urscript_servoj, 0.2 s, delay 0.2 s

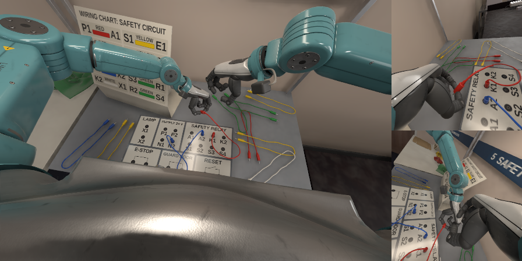R joints 87 39 -80 125 72 -62 43, 378 -21 1109, -13 13 -98, 65 76 1, 11, tips 18 28 106, 18 66 107, 6 43 75. L joints 90 29 -113 96 98 -33 18, 418 29 948, -40 -13 -91, -64 75 17, 1, tips 17 -35 106, 18 -58 108, 7 -43 65. Torso joints 389. Base. Camera 104 9 1424, 44 6 -90, 14 -99 0
servoj([1.5111, 0.6789, -1.3983, 2.1836, 1.2551, -1.0791, 0.7489]) # right
rq_move(225) # right
set_thumb([0.018, 0.028, 0.106]) # right
set_index([0.018, 0.066, 0.107]) # right
set_middle([0.006, 0.043, 0.075]) # right
servoj([1.5681, 0.5142, -1.9798, 1.6677, 1.7178, -0.5724, 0.3179]) # left
rq_move(254) # left
set_thumb([0.017, -0.035, 0.106]) # left
set_index([0.018, -0.058, 0.108]) # left
set_middle([0.007, -0.043, 0.065]) # left
set_torso([0.389])
set_base([0.000, 0.000, 0.0000])

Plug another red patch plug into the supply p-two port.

servoj([1.5230, 0.5417, -1.4176, 2.1366, 1.2041, -1.0938, 0.8797]) # right
rq_move(224) # right
set_thumb([0.017, 0.029, 0.107]) # right
set_index([0.018, 0.067, 0.108]) # right
set_middle([0.006, 0.044, 0.075]) # right
servoj([1.4957, 0.7282, -1.8521, 1.7736, 2.0168, -0.6936, 0.1857]) # left
rq_move(255) # left
set_thumb([0.018, -0.042, 0.103]) # left
set_index([0.020, -0.051, 0.105]) # left
set_middle([0.007, -0.044, 0.063]) # left
set_base([0.000, 0.000, -0.0002])
